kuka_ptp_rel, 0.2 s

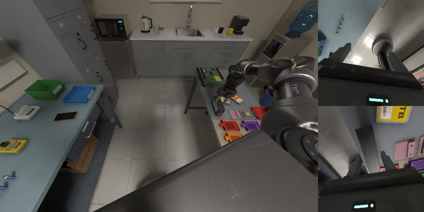R joints 91 66 -123 61 -61 15 -65, 447 -681 95, 0 0 -100, -45 -89 0, 56. L joints -30 140 34 102 -73 39 135, 478 416 438, 0 0 -100, 0 -100 0, 110. Torso joints 867. Base. Camera 121 -30 699, 59 -25 -77, -39 -92 0

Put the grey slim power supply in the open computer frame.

R: PTP_REL {A1 -0.74, A2 -0.28, A3 0.08, A4 -0.33, A5 0.60, A6 0.13, A7 0.16}
L: PTP_REL {A1 -0.05, A2 0.00, A3 -0.04, A4 -0.10, A5 0.01, A6 0.01, A7 -0.09}
